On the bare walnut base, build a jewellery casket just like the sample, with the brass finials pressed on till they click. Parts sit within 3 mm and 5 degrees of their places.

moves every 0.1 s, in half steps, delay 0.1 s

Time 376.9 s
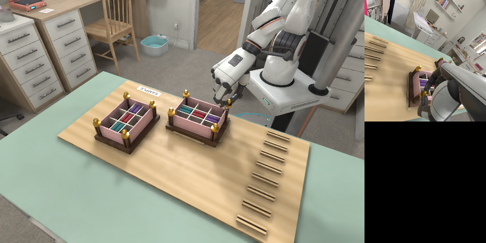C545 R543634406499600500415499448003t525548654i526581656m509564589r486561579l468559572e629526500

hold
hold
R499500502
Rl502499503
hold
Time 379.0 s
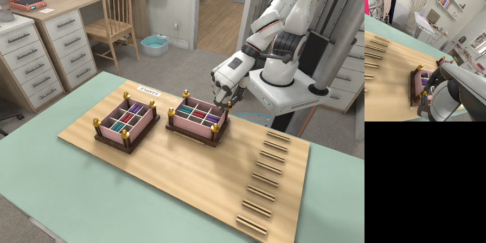C545 R542635406499600500415499447003t525548654i526581656m509564589r486561580l470557578e628526499

R494504503502500501500
R494504503
R496504502
hold
R500504500
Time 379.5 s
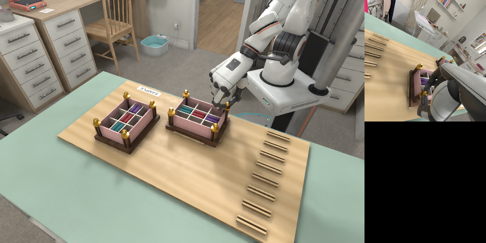C545 R541636407499600501415500447003t525548654i526581656m509564589r486561580l470557578e627526498

R500504500
hold
R501502503
hold
hold
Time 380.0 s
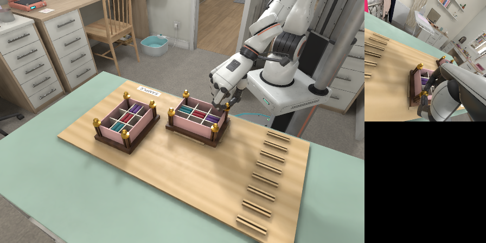C545 R541637406499600501415499447003t525548654i526581656m509564589r486561580l470557578e627526497

hold
R501508503
R502514501
R501518503l500499502
R501524503i501492497
R502526504t501508498l500499502
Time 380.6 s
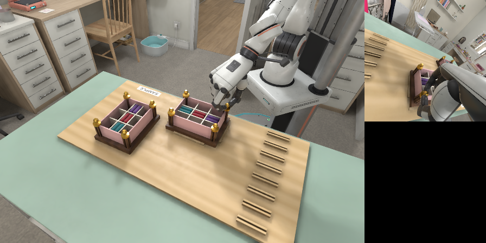C545 R541637406498600500415499447003t525547653i526581655m509564589r486561580l470556579e627525497

R502526504l501499501
R501526505l501499501
hold
R501518505i501495499l501499501
R501508505
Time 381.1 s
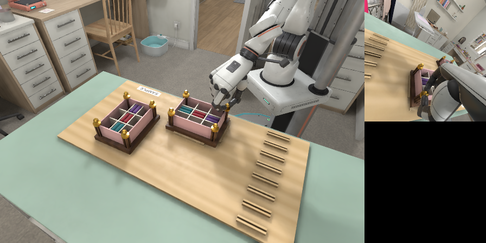C545 R541638406499600500415499447003t525547652i526581654m509564589r486561580l470554580e627525497

R501502505
R500496504l502499501
R501492503
R499490502
R501490503l501499502
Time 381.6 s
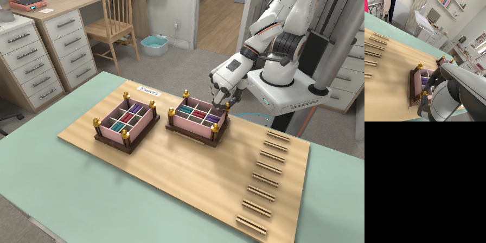C545 R541636407499600501415500447003t525548654i526582656m509564589r486561580l471553582e628526498

R500494504i501494498
R500496504
R500498504l501499501
hold
hold
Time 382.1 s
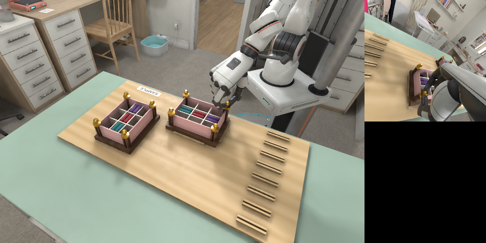C545 R541635407499600501415499447003t525548654i526582657m509564589r486561579l471551584e628526499

hold
R500502500
R499504497
R499506497
R500508500
hold
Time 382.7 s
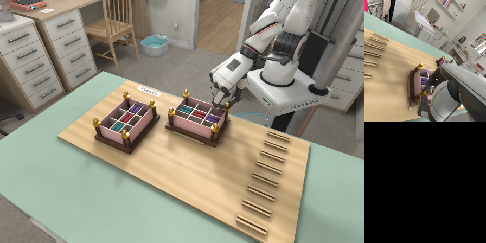C545 R541637407499600501415500447003t525548654i526582657m509564589r486561579l471551584e627526498

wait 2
Rt501504499i501497499l501500501
Rt500501500i500499500l500501500
Rt500499500i500501500l500500499
Rt500498500i500502500r501500500l499500500
Rt500498500i500502500
Rt500497500i499503500
Rt499493500i498510500m500499506r500498505l500502500
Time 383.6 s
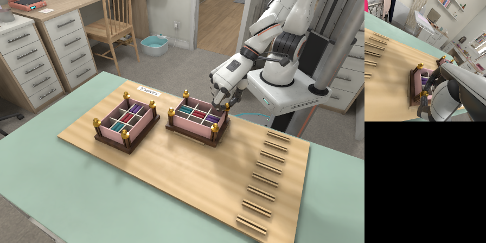C545 R541637407499600501415500447007t525545654i526585657m509564589r487561579l469551584e627526498

Rt500494500i498511499m500499508
Rt500497500i499507499m500499508r500497510l500502500
Ri500501500m499500508r499498507l501502500
Rm499499508r499500505l501502501
Ri500498500r499500503
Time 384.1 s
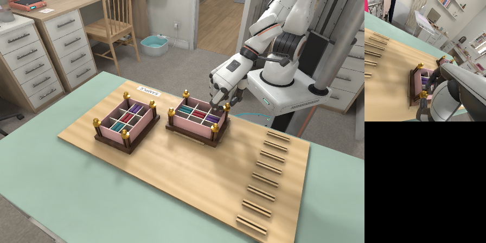C545 R541637407499600501415500447016t525540654i525594656m509562602r486558590l469554584e627526497

Ri500499500m500500503r500500503l501501501
hold
Rm500500501r500499502
R502490501t499494500i499506500
R502472501t497488506i497511506
